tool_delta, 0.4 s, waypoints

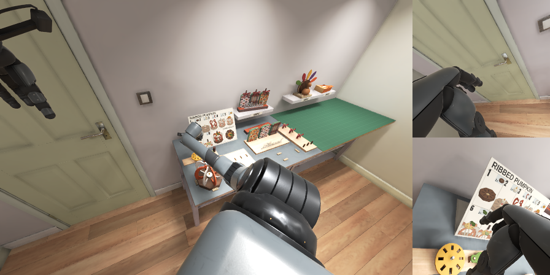R -67 644 693, 2 100 0, 11 0 99, 70, tips 17 -13 122, 29 104 124, 6 44 75, -13 40 67. L -390 154 294, 0 100 0, 81 0 -59, 96, tips 17 13 122, 29 -106 123, 6 -107 125, -18 -107 121. Camera 814, 0 65 76, 100 0 0

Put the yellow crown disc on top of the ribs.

R504503542499500500501t500500500i500501500m500500500r500500500 L500501533
